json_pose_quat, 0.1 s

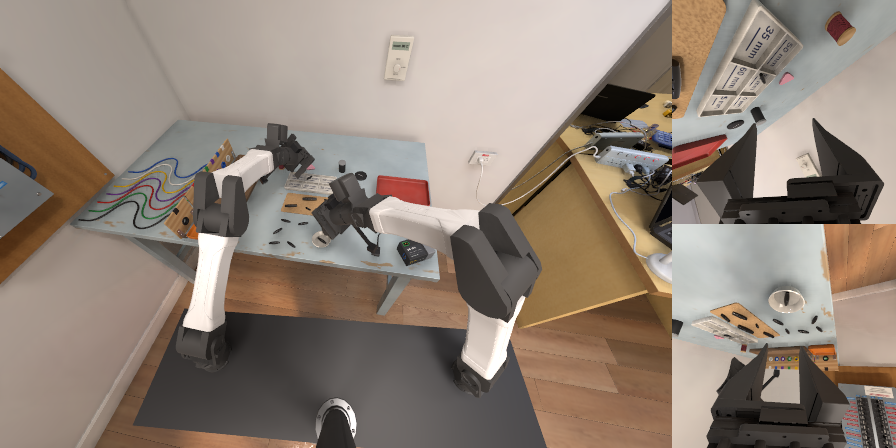R 423 51 125, 39 57 -72, -82 57 0, 42. L 722 209 123, 75 -32 -58, 61 69 40, 75. Camera 26 5 716, 58 4 -82, 7 -100 0
{"right": {"position": [0.423, 0.051, 0.125], "rotation": [0.331, -0.430, 0.822, 0.175], "gripper": 0.042}, "left": {"position": [0.722, 0.209, 0.123], "rotation": [0.457, 0.396, 0.796, 0.027], "gripper": 0.075}}

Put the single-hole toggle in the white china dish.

{"right": {"position": [0.419, 0.046, 0.126], "rotation": [0.326, -0.430, 0.824, 0.173], "gripper": 0.074}, "left": {"rotation": [0.456, 0.396, 0.797, 0.027]}}
